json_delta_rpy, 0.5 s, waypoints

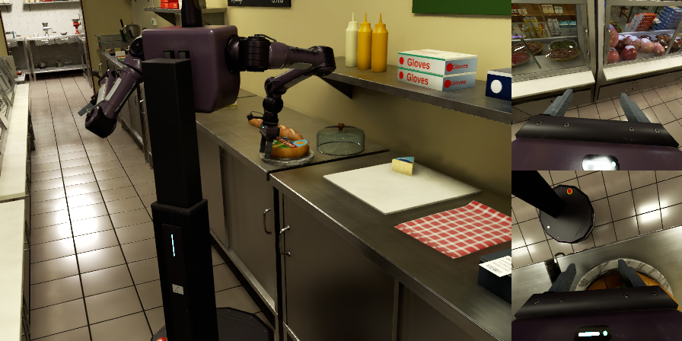R 411 -64 49, -13 16 -98, 76 65 0, 80. L 114 628 252, -43 70 -57, 85 52 0, 89. Base. Camera -1421 -1027 688, 83 46 -33, 47 -88 -5

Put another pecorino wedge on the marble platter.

{"right": {"position": {"x": 3.5, "y": -0.7, "z": 0.1}, "rotation": {"roll": -0.1, "pitch": 0.0, "yaw": 0.0}}, "left": {"position": {"x": 0.5, "y": 1.9, "z": -1.0}, "rotation": {"roll": -0.1, "pitch": 0.0, "yaw": 0.0}}}
